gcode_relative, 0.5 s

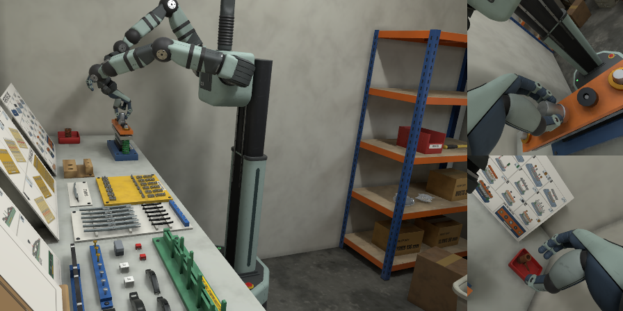R 550 -201 253, 1 0 -100, 100 2 1, 38, tips 13 14 104, 20 65 106, 5 65 105, -8 34 56. L 468 -54 157, -1 -1 -100, 97 24 -1, 17, tips 14 -21 104, 21 -49 105, 6 -52 105, -8 -35 47. Base. Camera 734 1629 470, -41 -87 -26, -91 40 8

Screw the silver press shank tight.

T1 G91 G1 X0.0 Y0.0 Z0.0 A0.0 B0.0 C0.0 S38.1
T2 G91 G1 X0.7 Y-0.1 Z0.1 A-0.1 B-0.3 C2.8 S19.4
T2 M100 (thumb) 0.4 12.4 2.7
T2 M100 (index) 1.9 -8.2 2.9
T2 M100 (middle) -0.1 -7.7 2.8
T2 M100 (ring) 0.0 0.8 0.0
